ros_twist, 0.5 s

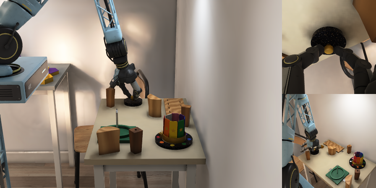R 531 408 845, 23 29 -93, -72 69 4, 21, tips 0 -23 176, 30 125 157, 0 21 178, -30 125 157. Camera 561 -1280 1462, 1 94 -34, 100 -1 -1

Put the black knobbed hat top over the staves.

twist: {linear: {x: 0.000, y: 0.000, z: -0.001}, angular: {x: 0.00, y: 0.00, z: 0.00}}
gripper: {position: 0.002}
thumb: {thumb_x: 0.000, thumb_y: 0.021, thumb_z: -0.004}
index: {index_x: 0.000, index_y: -0.016, index_z: 0.013}
middle: {middle_x: 0.000, middle_y: -0.028, middle_z: -0.006}
ring: {ring_x: 0.000, ring_y: -0.010, ring_z: 0.009}
